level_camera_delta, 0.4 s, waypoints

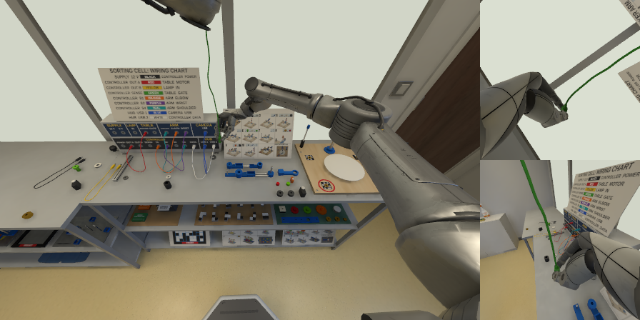R -84 407 554, -35 76 -54, -84 0 54, 0, tips 17 40 133, 20 60 135, 7 47 77, -11 43 68. L -114 -53 571, -74 2 67, -67 0 -74, 0, tips 17 -39 135, 17 -61 136, 7 -49 67, -11 -47 60. Base. Camera 1500, 0 70 72, 100 0 0

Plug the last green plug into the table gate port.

R502501506508497497500t503530486i503471484m500500495r500501495 L498516503495504501500t501483495i503518493m500500500r500500500 B500500500
